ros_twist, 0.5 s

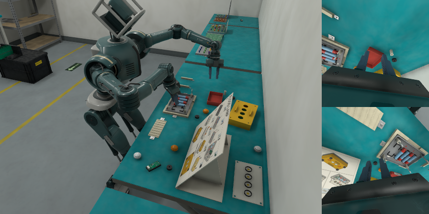R 400 -86 143, 23 20 -95, -67 74 -1, 24. L 554 336 110, 11 -28 -95, 94 33 1, 36. Base. Camera 644 -1100 826, -25 78 -57, 95 32 2

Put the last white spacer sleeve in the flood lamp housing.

right_twist: {linear: {x: -0.088, y: -0.193, z: 0.023}, angular: {x: -0.19, y: 0.11, z: 1.02}}
right_gripper: {position: 0.024}
left_twist: {linear: {x: 0.148, y: -0.023, z: -0.049}, angular: {x: -0.22, y: -0.12, z: 0.77}}
left_gripper: {position: 0.036}
cmd_vel: {linear: {x: 0.000, y: 0.000}, angular: {z: 0.000}}
